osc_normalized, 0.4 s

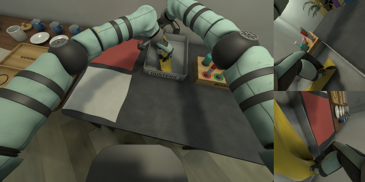R 761 -123 72, 41 -32 -86, 22 94 -24, 1, tips 14 21 104, 17 33 102, 4 36 104. L 580 -126 64, 10 -3 -99, 23 97 0, 0, tips 12 -34 103, 17 -46 105, 4 -45 104. Base. Head 0 49. Camera 183 0 468, 48 0 -88, 0 -100 0

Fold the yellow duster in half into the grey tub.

[-0.010, -0.007, 0.000, 0.000, 0.000, 0.000, 1.00, 0.000, 0.000, 0.000, 0.000, 0.000, 0.000, 0.000, 0.000, 0.000, 0.000, 0.000, 0.000, 0.000, 0.000, 0.000, 1.00, 0.000, 0.000, 0.000, 0.000, 0.000, 0.000, 0.000, 0.000, 0.000, 0.000, 0.000, 0.000, 0.000, 0.000]
